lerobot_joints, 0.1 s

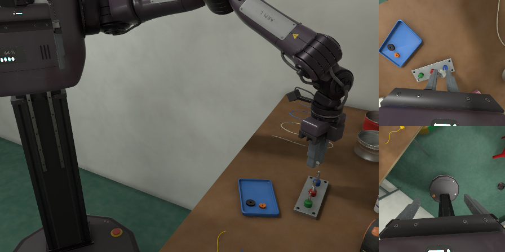R joints 160 14 -110 117 -51 59 -157, 307 15 338, 0 0 -100, 0 -100 0, 110. L joints -63 128 19 52 -57 41 109, 498 616 85, 0 0 -100, -27 96 0, 21. Torso joints 687. Camera 1069 57 581, -82 32 -48, 37 93 0
{"right_j1.pos": 159.7, "right_j2.pos": 14.0, "right_j3.pos": -109.5, "right_j4.pos": 117.2, "right_j5.pos": -51.0, "right_j6.pos": 58.6, "right_j7.pos": -157.3, "right_grip.pos": 100, "left_j1.pos": -63.3, "left_j2.pos": 127.9, "left_j3.pos": 19.3, "left_j4.pos": 52.5, "left_j5.pos": -57.0, "left_j6.pos": 41.3, "left_j7.pos": 108.6, "left_grip.pos": 19, "t1.pos": 687.1}

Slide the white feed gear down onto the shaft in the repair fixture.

{"right_j1.pos": 159.8, "right_j2.pos": 14.1, "right_j3.pos": -109.5, "right_j4.pos": 117.1, "right_j5.pos": -51.0, "right_j6.pos": 58.8, "right_j7.pos": -157.4, "right_grip.pos": 100, "left_j1.pos": -65.5, "left_j2.pos": 130.2, "left_j3.pos": 14.0, "left_j4.pos": 49.9, "left_j5.pos": -49.8, "left_j6.pos": 45.9, "left_j7.pos": 124.2, "left_grip.pos": 0, "t1.pos": 686.5}
